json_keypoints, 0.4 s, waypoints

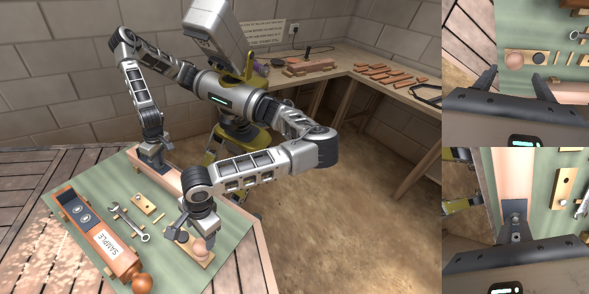R 379 -71 111, 0 0 -100, 98 20 0, 16. L 503 254 155, 0 0 -100, -17 -99 0, 74. Base. Camera 711 467 726, -60 -45 -66, -62 78 3
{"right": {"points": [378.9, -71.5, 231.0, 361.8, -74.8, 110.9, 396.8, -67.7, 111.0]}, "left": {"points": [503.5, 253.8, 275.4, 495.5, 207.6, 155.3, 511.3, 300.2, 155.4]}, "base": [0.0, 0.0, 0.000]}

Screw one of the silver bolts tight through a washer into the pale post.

{"right": {"points": [378.8, -71.6, 230.9, 354.2, -76.5, 110.8, 403.8, -66.1, 110.9]}, "left": {"points": [503.2, 253.9, 275.2, 495.2, 207.7, 155.2, 511.0, 300.4, 155.2]}}
